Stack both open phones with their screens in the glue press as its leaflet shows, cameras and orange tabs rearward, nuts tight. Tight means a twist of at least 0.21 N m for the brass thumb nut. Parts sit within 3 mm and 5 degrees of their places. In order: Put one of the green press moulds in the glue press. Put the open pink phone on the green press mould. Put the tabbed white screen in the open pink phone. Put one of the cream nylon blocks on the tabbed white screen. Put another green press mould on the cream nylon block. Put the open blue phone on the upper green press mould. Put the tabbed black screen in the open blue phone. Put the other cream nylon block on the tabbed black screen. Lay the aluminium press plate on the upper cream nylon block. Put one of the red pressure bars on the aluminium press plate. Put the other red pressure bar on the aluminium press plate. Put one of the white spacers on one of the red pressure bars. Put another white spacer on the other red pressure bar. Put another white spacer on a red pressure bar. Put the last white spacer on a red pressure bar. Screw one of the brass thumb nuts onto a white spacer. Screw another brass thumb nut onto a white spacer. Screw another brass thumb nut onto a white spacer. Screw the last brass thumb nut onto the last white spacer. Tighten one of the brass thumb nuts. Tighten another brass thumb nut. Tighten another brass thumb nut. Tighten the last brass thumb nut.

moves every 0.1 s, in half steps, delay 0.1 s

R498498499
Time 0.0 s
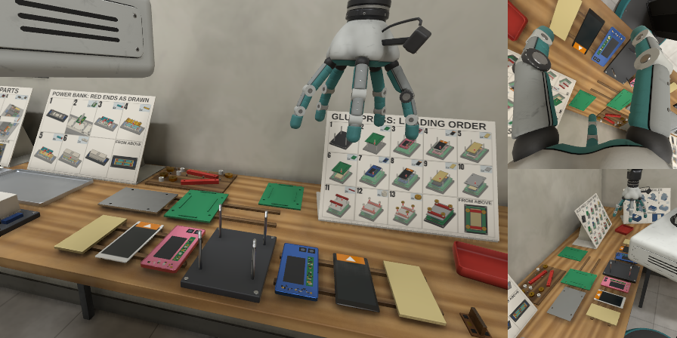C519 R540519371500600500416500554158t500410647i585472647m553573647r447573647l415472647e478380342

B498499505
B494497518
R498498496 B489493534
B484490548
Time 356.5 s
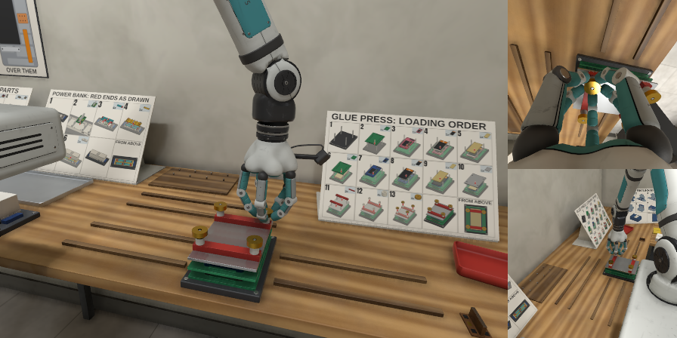C519 R509567385500600500419500441026t500479646i519494646m513517646r488517645l480493646e452423362

Rt500498500i502499500m501502500
Rt500499501i502499501r499501501l498500501
Rt500499501i502499501r499501501
R498488499t500499501i502499501m501501501r499501501
R497468498500498500500t500499501
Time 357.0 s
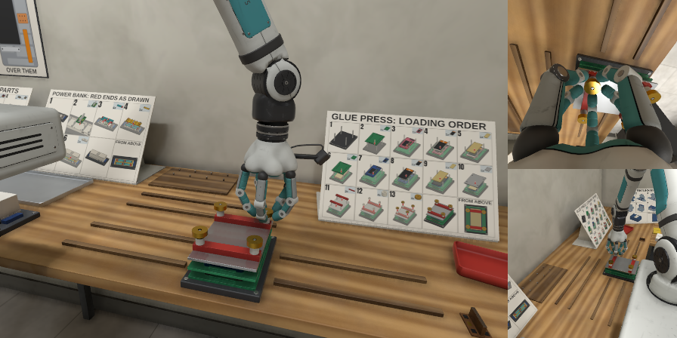C519 R509567385500600500419500441031t500476646i522493646m514519646r486519646l477492646e452423362

R491464495500478500500
R487476490500444500500t500499500m500501500r500501501
R484488488500418500500l499500500
R482494487500406500500
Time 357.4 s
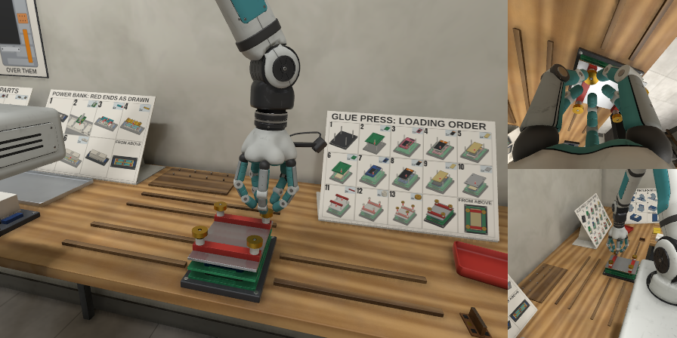C519 R507561384500600500433500426033t500475647i523493646m515520647r485520646l477492646e448419360

R480498486500404500500
R480498486501402498500
R479500485500402500500
R479498485500402500500
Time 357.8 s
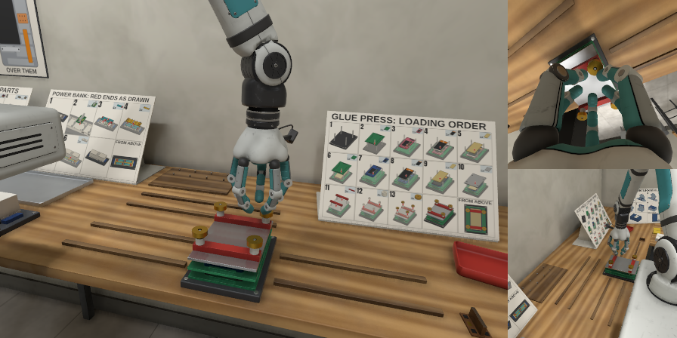C519 R504561381500600500501500400034t500475647i523493646m515520647r485521647l476492646e445417359

R479498485500402500500
R479498485500402500500
R479500485500402500500
R480498486500402500500
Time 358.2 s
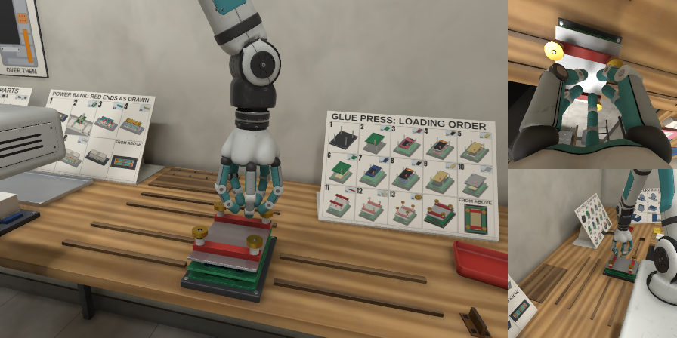C519 R499561378500600500569500428034t500475647i523493646m515520647r485521647l476492646e443415357

R480498486500402500500
R479500485500402500500
R479498485500402500500
R479498485500402500500
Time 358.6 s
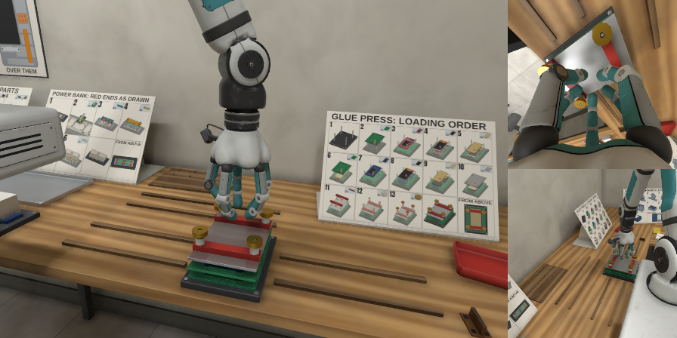C519 R495561375500600500600500495034t500475647i523493646m515520647r485521647l476492646e441414356

R480498486500402500500
R480500486498402499500
R480500486498400499500
R479498485499400502500
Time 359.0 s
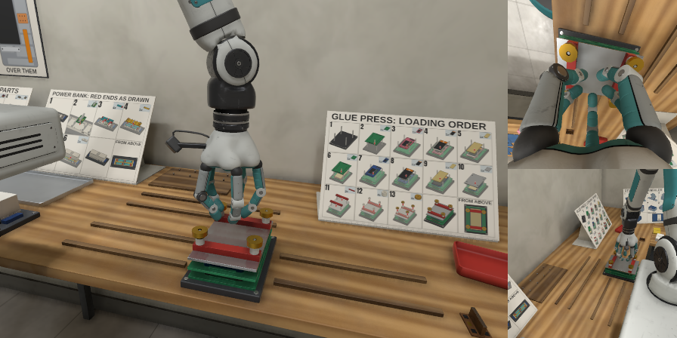C519 R490561372501600500576500565034t500475647i523493646m515520647r485521647l476492646e438412354

R480498486500402500500
R480500486500402500500
R480498486500402500500
R479498485500402500500
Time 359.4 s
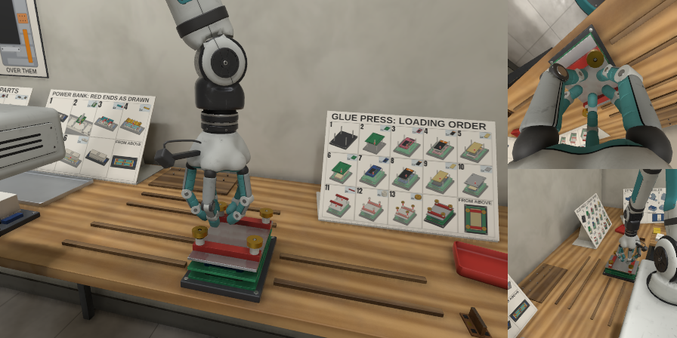C519 R486561369500600500510500600034t500475647i523493646m515520647r485521647l476492646e436411353

R479500485500402500500
R480500486500402500500
R482500487498402499500
R482506487498402499500
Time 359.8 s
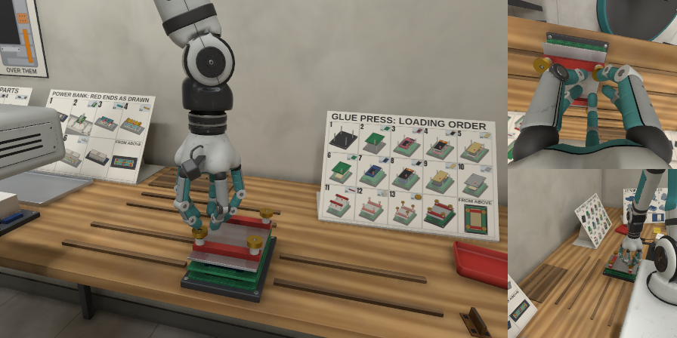C519 R482561366500600500439500579034t500475647i523493646m515520647r485521647l476492646e434409351

R486510489500404500500
R492514493500414500500
R497516498500428500500
R498518499500450500500
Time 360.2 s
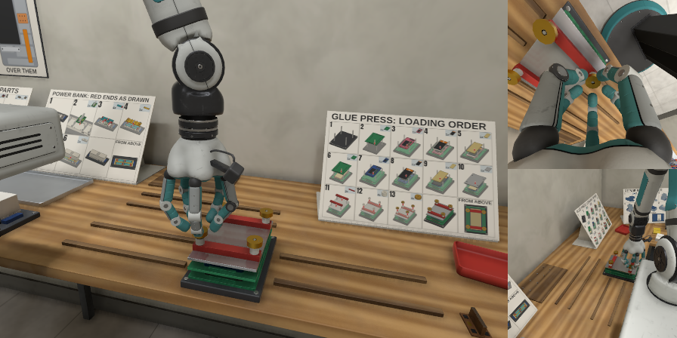C519 R479563364500600500402500519034t500475647i523493646m515520647r485521647l476492646e434410351

R500516500500472500500t500502500i499500500m499498500r501498500l502500500
R500508500500488500500t500505500i496501500m497496500r503495500l504501500
R498502499l504501500
Rt500505500i496501500m497496500r503495500l505502500
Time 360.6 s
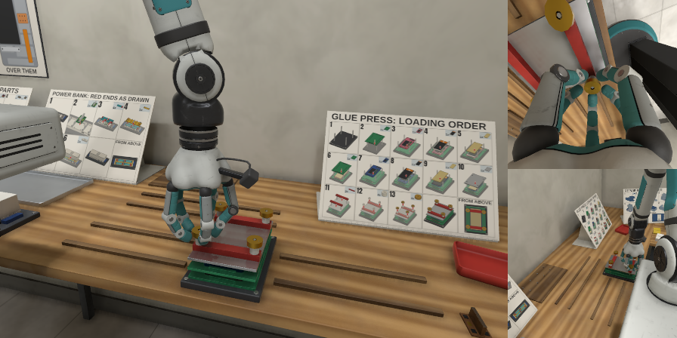C519 R479566364500600500400500493031t500477647i522493646m514519647r486519647l477492647e438411352

Rt500504500i496501500m498496500r501499499l505502500
R500498500t500504498i495502497m497495497r505494496l505502497
Rt500510494i487504492m492488492r510487491l513504492
Rt500516490i480507486m487482485r515480485l520506486
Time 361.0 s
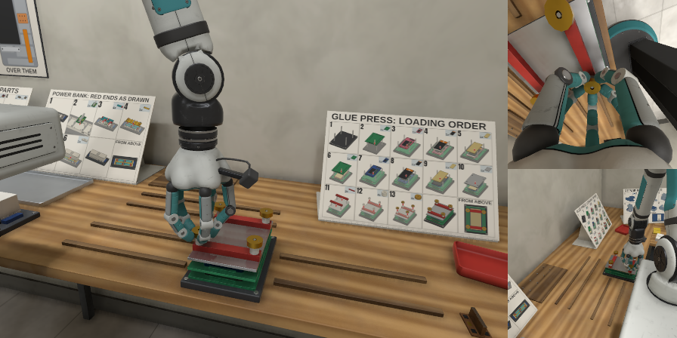C519 R479566364500600500400500493024t500480647i518494646m511516647r488517647l481494646e438411352

Rt500511494i487505492m491487491r510485490l514504492
hold
Ri488505493m492488492
Rr509485491
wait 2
R500496500500508500500
R500496500500542500500
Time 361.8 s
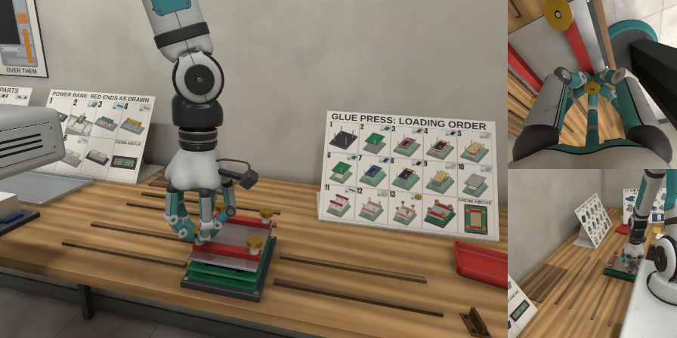C519 R479567363500600500400500493022t500481646i517494645m510515646r489516646l482494645e438411352

R500498500500580500500
R500498500500598500500t500512493i486506492m490487490r509483489l515504491
R500496500500600500500t500513492i484507491m489485489r510481488l517505490
R500496500500600500500t500515491i482508489m487483487r512479486l520506488
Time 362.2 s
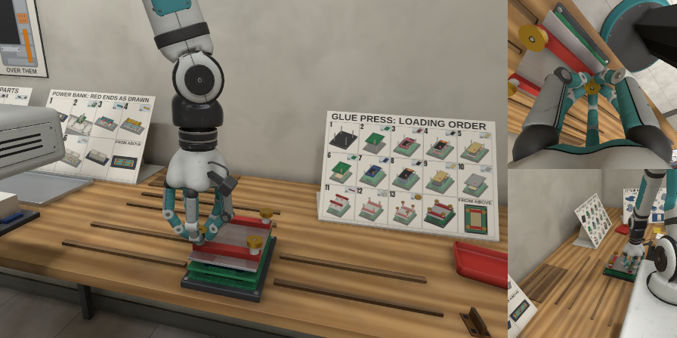C519 R479567364500600500410500543022t500481646i517494645m511515646r489516646l482494645e438412352

R500498500500600500500
R500496500500600500500r511479486
R500496500500600500500
R500498500500600500500
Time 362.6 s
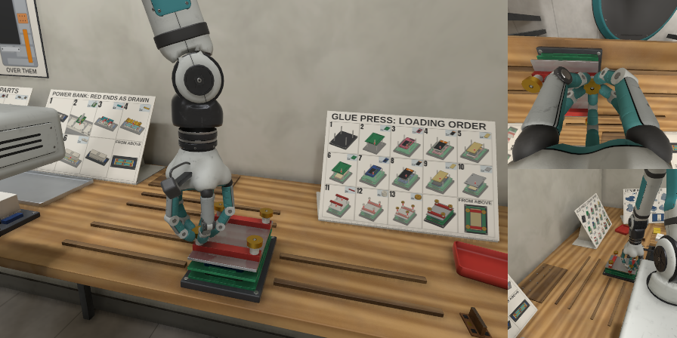C519 R479567364500600500466500594021t500481646i517494645m510515645r490516646l482495645e438411352

R500496500500600500500
R501496498500600500500
R501498498500600500500
R501496498500600500500
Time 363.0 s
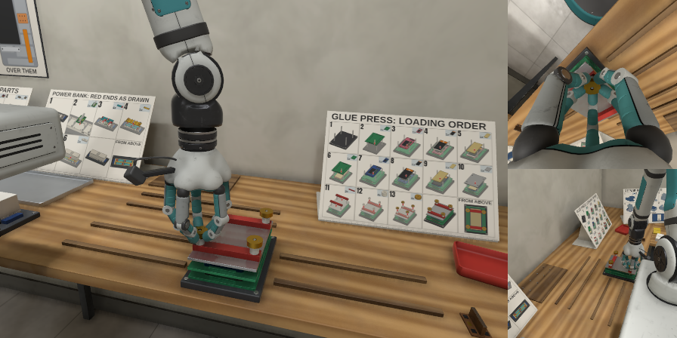C519 R479567364500600500541500591021t500481646i517494645m510515645r490516646l482495645e438411352

R501496498500600500500
R501498498500600500500r510478485l519505488
R501496498500600500500
R501496498500600500500
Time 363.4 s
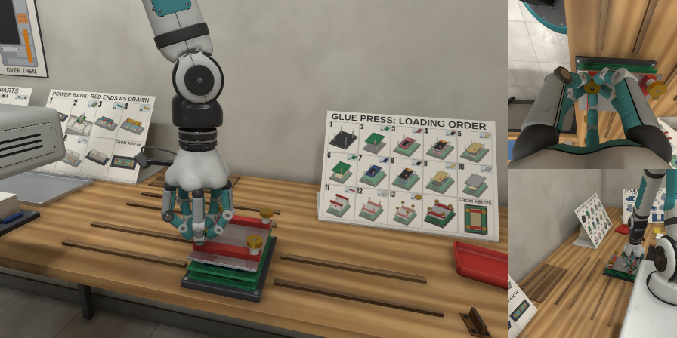C519 R479567364500600500593500537021t500481646i517494645m510515645r489516646l482494645e438412352

R499498497500602500500
R499496497500602500500
R499496497500600500500
R499498497500600500500
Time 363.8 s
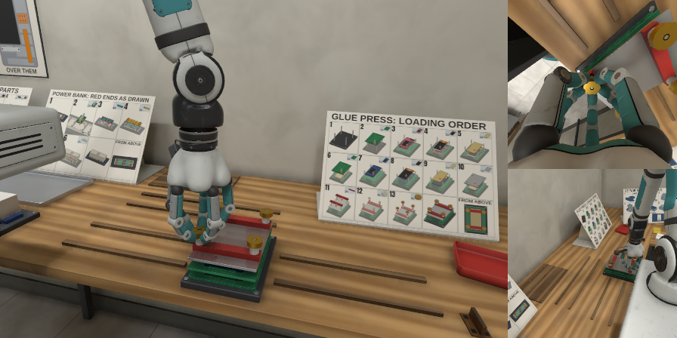C519 R479567364500600500592500461021t500481646i517494645m510515645r489515646l482494645e438412352

R498498499500600500500
R498496499500600500500
R498496499500600500500t500516491m489483488r511479486l519507488
R498498499500600500500
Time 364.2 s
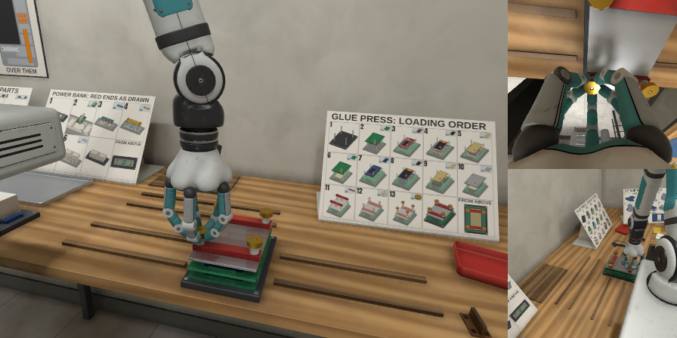C519 R479567364500600500539500408021t500481646i517494645m510515645r489515646l482494645e438412352

R498498499500600500500
R498496499500600500500
R498498499500600500500t500509495i490505494m494490494r506488493l511504494
R498498499498600499500t500501500i499501500m499499500r501499500l501500500
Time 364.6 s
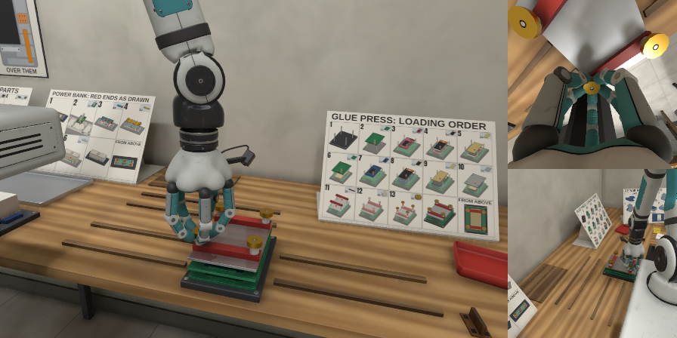C519 R479567363500600500464500407021t500481646i517494645m510515645r489515646l482494645e438412352

R498496499498590499500t500499500i501500500m500501500r499500500l499500500
R499498502500554500500
Rt500499499i500500499m500500499r500500499l500500499
R500498500500502500500i501500499m500500499r499500499l499499499
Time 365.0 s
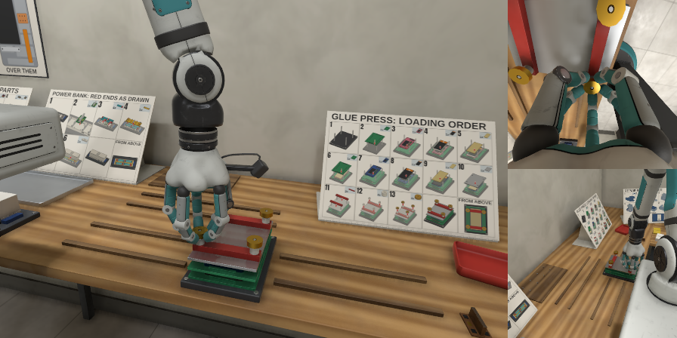C519 R479567364500600500416500445025t500479646i518493646m511516646r488517647l480494646e438412352

Rt500497499i502500499m501502499r498501499l498499499
Rt500498500i503500500r498501499l498499500
Ri502500500
R498500499500490500500m501501501
R498500499500452500500t500499501i502499501m502502501r500501501l499500501
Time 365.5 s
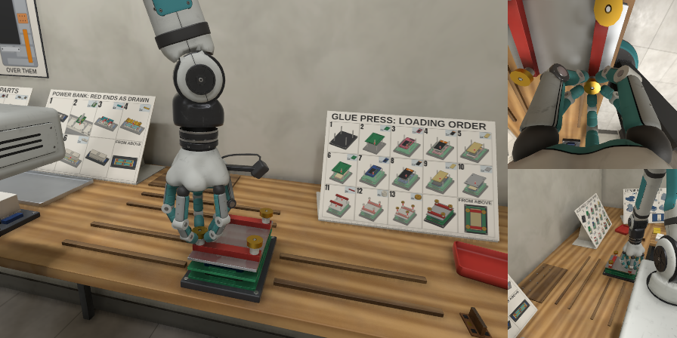C519 R479567364500600500416500446029t500477645i521493645m512518645r486518646l478493645e438412352

R498500499500414500500r500502501l498499501
R498498499500398500500t500498501i502499501
R498498499500396500500m501501501
R500498500500396500500
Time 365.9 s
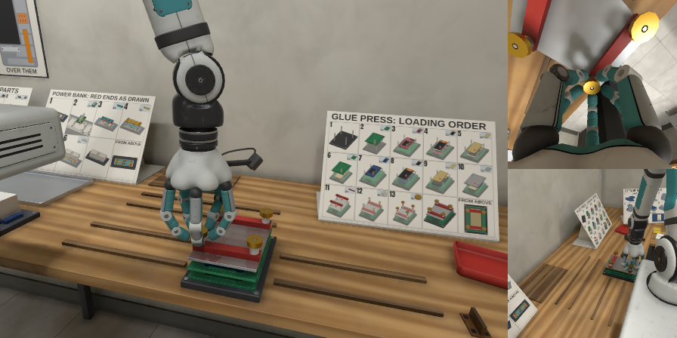C519 R479567363500600500457500410033t500476646i522492646m514520646r486520646l477492646e438412352

R500498500500396500500
R500500500500396500500i501500501
R498500499500396500500
R498498499500396500500
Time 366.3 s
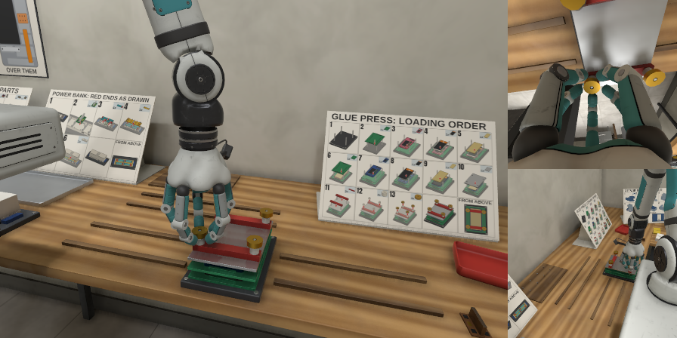C519 R479567364500600499535499406034t500475647i523492646m515521647r486520646l476492646e438411352

R500498500502396501500
R500500500500396500500
R500500500500398500500
R498498499500398500500
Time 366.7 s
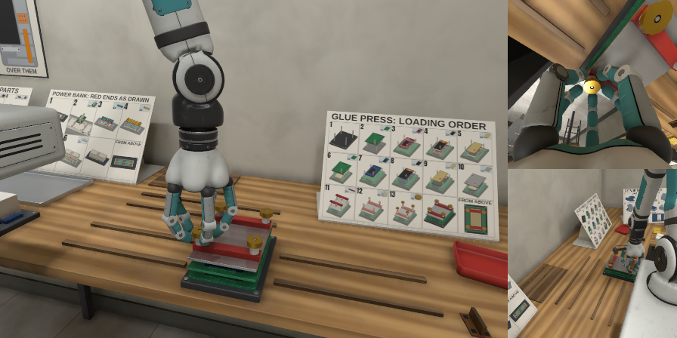C519 R479567363500600500592500460034t500475647i524492647m515521647r486520646l476492646e438411352

R498498499500396500500
R498498499500396500500
R500500500500396500500
R500500500500396500500
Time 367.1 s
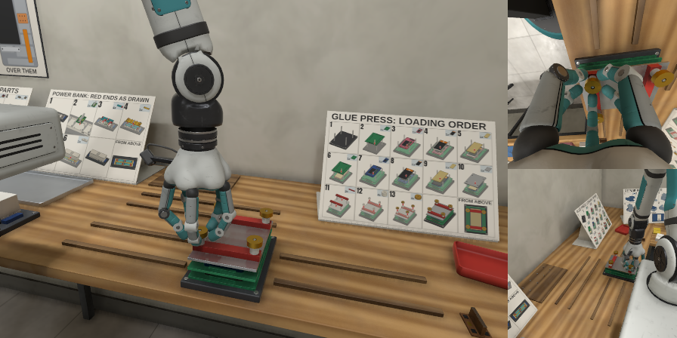C519 R479567363500600500593500538034t500475647i524492647m515521647r486520646l476492646e438411352

R500498500500396500500
R498498499500396500500
R498500499500396500500
R500500500498396499500
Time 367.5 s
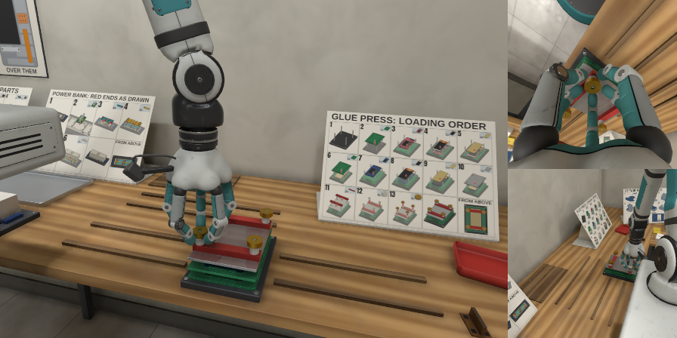C519 R479567363500600500537500593034t500475647i524492647m515521647r486520646l476492646e438411352

R500498500498396499500
R497498501500396500500
R498500499500396500500
R500500500500398500500
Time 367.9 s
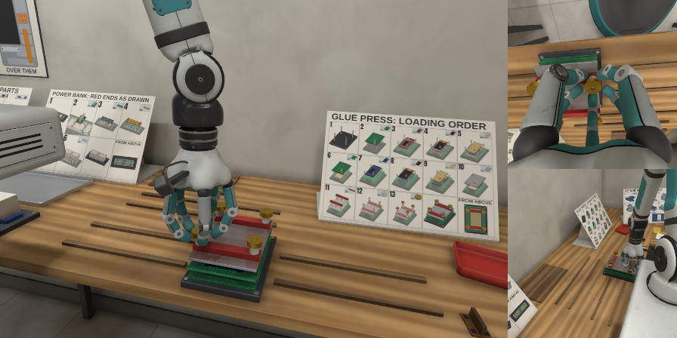C519 R479567364500600500459500591034t500475647i524492647m515521647r486520646l476492646e438411352

R500498500500398500500t500501500i499500500m499499500
R498498499500396500500t500504500i495502500m497496500r502497500l503501500
R498498499500396500500t500505500m497495500r502496500l504502500
R500500500500420500500t500505500i494502499m497495499r502496500
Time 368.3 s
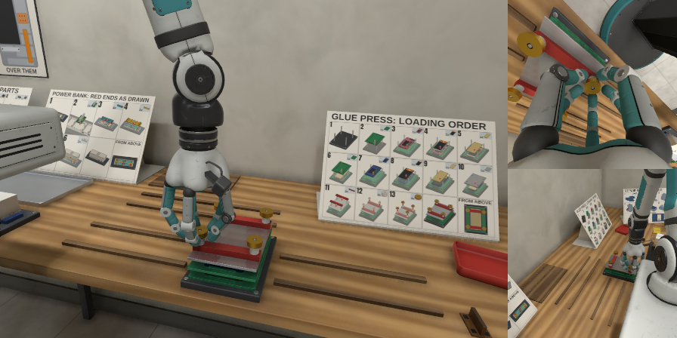C519 R479567364500600500406500534032t500476647i523492647m514520647r486520646l477492646e438411352

R500500500500462500500t500504500r503496500l504502500
Rt500501499r501499499l501500500
Rt500507496i490503495m494490494r506492495l509503495
Rt500513493i483505490m489483489r511486490l516505490
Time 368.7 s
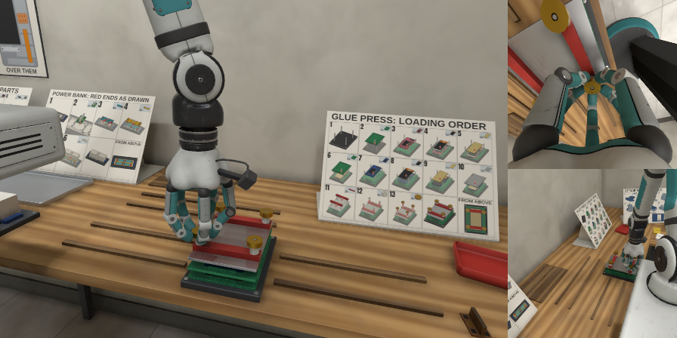C519 R479567364500600500400500498025t500480647i519494647m512517647r488517647l480494647e438411352

Rt500512494m490484490r510487491l515505491
Ri485505491l513505492
R500498500
hold
Rm492485491r508488492l513505493
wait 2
R500498500500542500500
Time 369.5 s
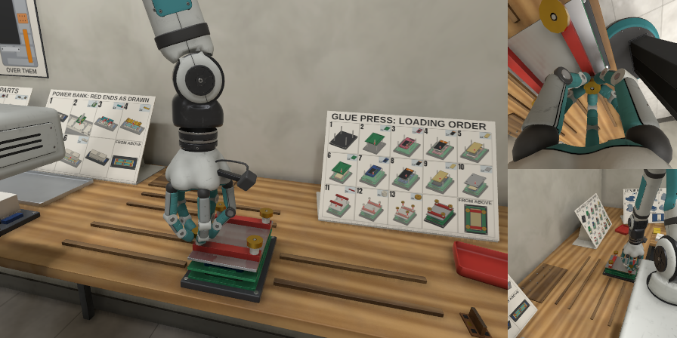C519 R479567364500600500400500498022t500481646i517495646m510516646r489515646l482494645e438412352

R500498500500586500500
R500498500501600498500t500512493i484506490m490483489r509486490l515505491
R500498500501600498500t500514492i482507489m489482488r510484489l517505490
R500498500500600500500t500516490i479508486m487480485r511482487l519506488
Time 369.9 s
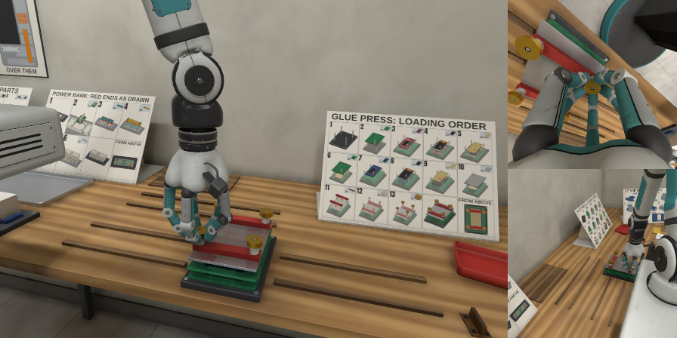C519 R479567364500600500417500556022t500481646i517494646m511515646r490516645l482495645e438412352

R502498501500600500500
R500498500500600500500t500516491r510481487
R500498500500600500500m487480486
R502498501500600500500
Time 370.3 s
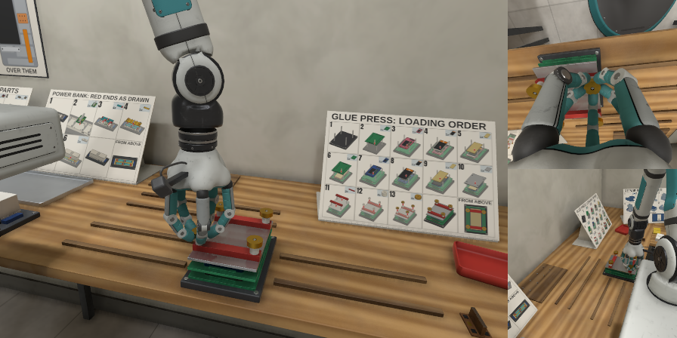C519 R479567364500600500480500598021t500481646i517494646m511515646r490516645l482495645e438412352

R502498501501600498500
R500498500501600498500
R500498500500600500500
R501498498500600500500i480509487r510482488l519506489
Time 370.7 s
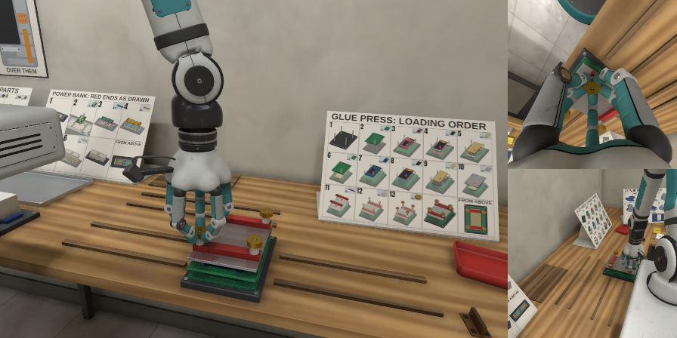C519 R479567364500600500554500584021t500481646i517494646m511515646r490515645l482495645e438412352

R501498498500600500500
R500498500500602500500
R500498500501602498500
R501498498501600498500
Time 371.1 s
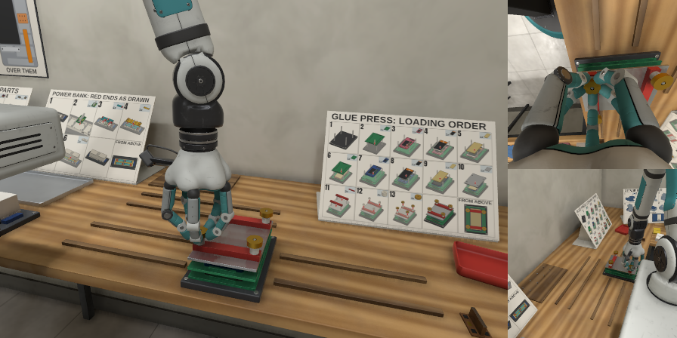C519 R479567364500600500597500522021t500481646i517494646m510515646r490515645l482494645e438412352

R501498498500600500500
R500498500500600500500
R500498500500600500500i480509486m489480486r509482488l519506488
R501498498500600500500
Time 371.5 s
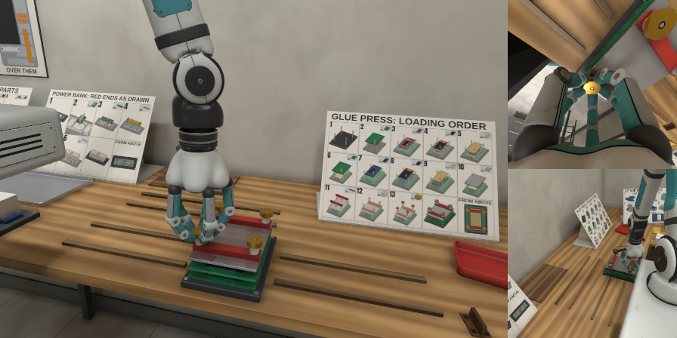C519 R479567364500600500586500448021t500481646i517494646m510515646r490515645l482494645e438412352

R500498500500600500500
R500498500500600500500
R500498500500600500500
R500498500500600500500
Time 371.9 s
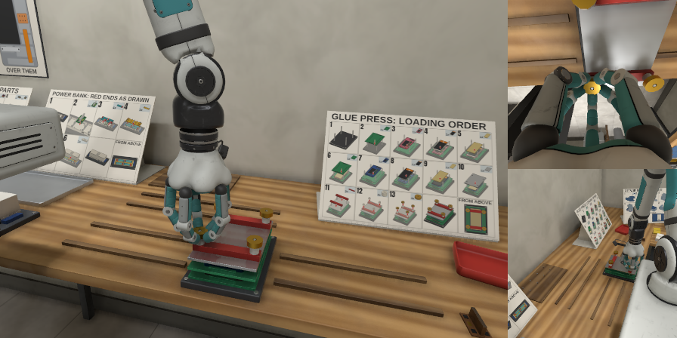C519 R479567364500600500525500403021t500481646i517495645m510515646r489515645l482494645e439412352

R500498500500600500500
R500498500498600499500
R500498500498600499500t500509495i489505493m494488493r505489494l511504494
R500498500501602498500t500501500i499501500m499499500r501499500l501500500
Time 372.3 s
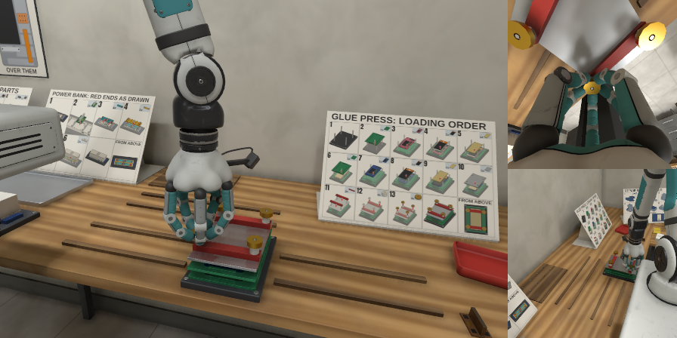C519 R479567364500600500451500413021t500481646i517495645m510515646r489515645l482494645e439412352

R500498500501592498500t500499500i501500500m500501500r499500500l500499500
R500498500500554500500l500499500
Rt500499499i501500499m500500499r499499499l500499499
Rt500499500m500501499r499499499l499499499
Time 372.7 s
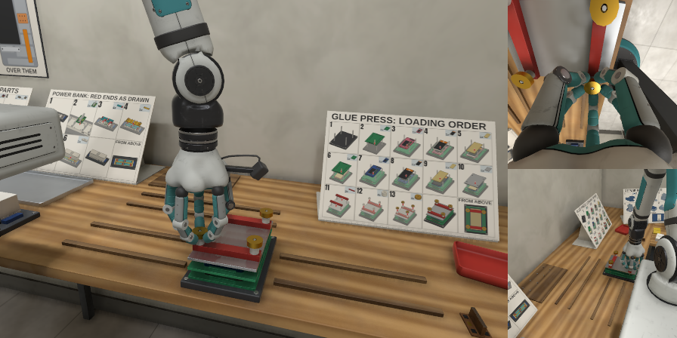C519 R479567364500600500413500450025t500480646i518493646m512517646r489518646l480494646e438412352

Rt500497500i503500499m501502499r497500499l497498499
Ri503500500m501502500
Ri502500500l499499500
R498500499500490500500
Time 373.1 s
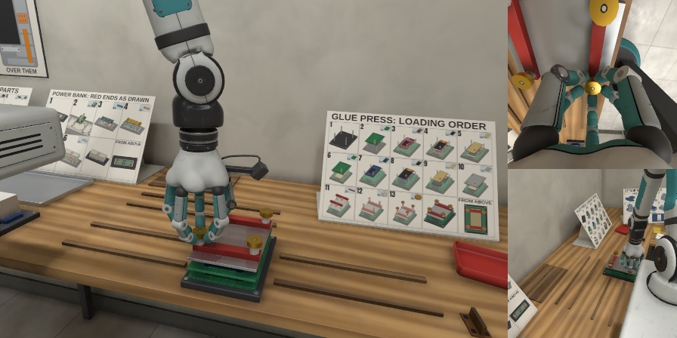C519 R479567364500600500413500450030t500477646i521493645m513518646r486518645l478493645e438412352

R498500499500454500500m501501500
R498500499500418500500t500499500i502499501r500501501l499500501
R498498499500402500500m501501500
R500498500500400500500t500498501i502499501m501501501r500502501l498500501
